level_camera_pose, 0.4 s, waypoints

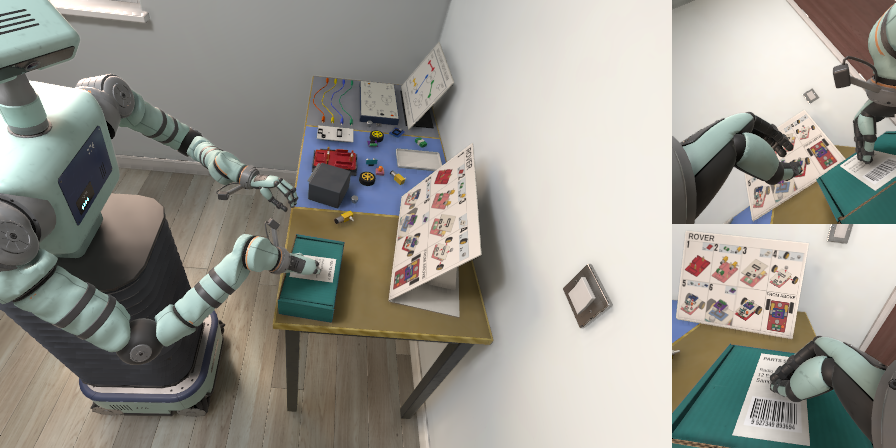R 9 804 576, 24 78 57, 92 0 -39, 0, tips 12 33 104, 18 41 105, 4 41 105. L -64 716 699, 66 63 -40, -66 74 9, 18, tips 13 -24 104, 17 -54 105, 4 -55 105. Base. Camera 1691, 7 74 67, 100 -9 0
R502701394524578557592500461000t500500500i500500500m500500500 L484679425566563460434574509018t500500500i500500500m500500500 B500500500

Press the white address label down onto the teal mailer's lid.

R496691386524578557592500461036t500481500i500523501m500522500 L484679425566564460434574509035t500509500i500491499m500492500
